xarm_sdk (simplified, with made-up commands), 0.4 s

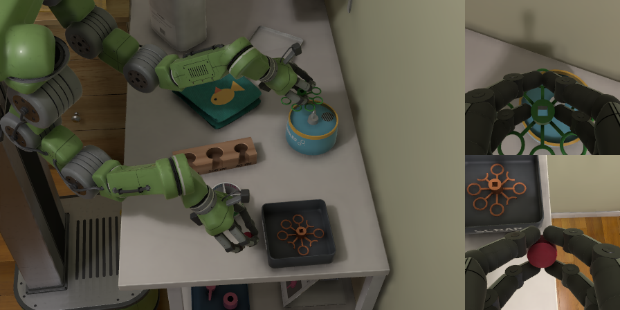R 471 -441 126, 56 -13 -82, -10 -99 9, 2, tips 19 -9 146, 18 9 146, -18 9 147, -18 -10 146. L 675 -53 175, 70 22 -68, 30 -95 0, 0, tips 18 6 146, 18 -7 146, -18 -17 146, -18 19 146. Base. Camera 338 -1174 1350, 8 62 -78, 99 -13 1
right.set_servo_cartesian([471.2, -441.1, 125.6, 173.7, -34.7, -2.0])
right.set_gripper_position(12)
right.move_thumb(18.7, -9.0, 145.9)
right.move_index(18.4, 8.8, 146.2)
right.move_middle(-18.4, 8.9, 146.5)
right.move_ring(-18.4, -9.9, 146.1)
left.set_servo_cartesian([675.2, -52.8, 174.5, -179.8, -47.1, 17.3])
left.set_gripper_position(0)
left.move_thumb(18.4, 5.8, 146.1)
left.move_index(18.4, -7.3, 146.2)
left.move_middle(-18.4, -17.4, 146.4)
left.move_ring(-18.4, 18.8, 146.3)
base.move(0.0, 0.0, 0.0)

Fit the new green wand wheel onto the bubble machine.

right.set_servo_cartesian([471.1, -441.1, 125.8, 173.8, -34.7, -2.0])
right.set_gripper_position(18)
right.move_thumb(18.1, -8.6, 146.3)
right.move_index(18.4, 8.9, 146.7)
right.move_middle(-18.4, 9.2, 146.7)
right.move_ring(-18.4, -10.0, 146.1)
left.set_servo_cartesian([707.8, -70.5, 153.3, -180.1, -49.4, 12.0])
left.move_thumb(18.4, 3.2, 145.2)
left.move_index(18.4, -3.3, 144.4)
left.move_middle(-18.4, -12.4, 144.7)
left.move_ring(-18.4, 13.8, 144.7)
